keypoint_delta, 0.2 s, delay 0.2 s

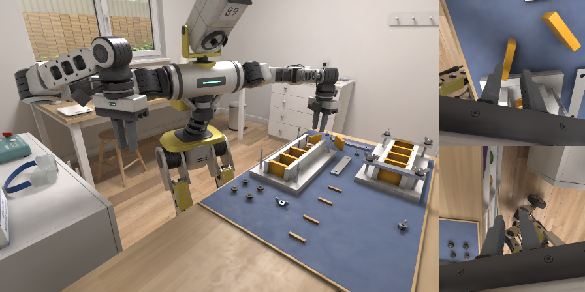R -218 250 537, 0 100 0, -93 0 36, 22. L 414 362 957, 1 100 0, 49 0 -87, 26. Base. Camera 452, 0 42 91, 100 -1 0

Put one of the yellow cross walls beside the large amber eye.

R500501500 L497520506500499500500499500 B500500500
